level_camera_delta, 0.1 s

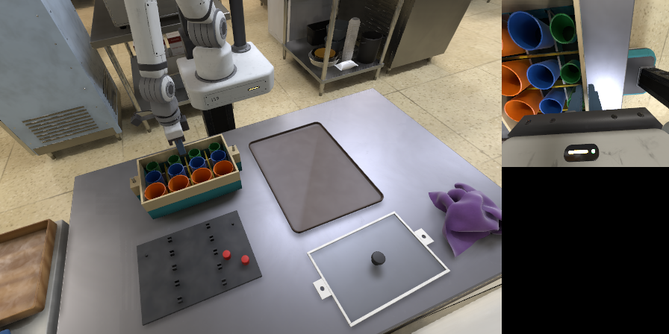R -267 574 576, 0 100 0, -35 0 93, 11. Base. Camera 649, -5 76 65, 100 7 0

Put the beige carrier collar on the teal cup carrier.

R500500500500500500510 B500500500
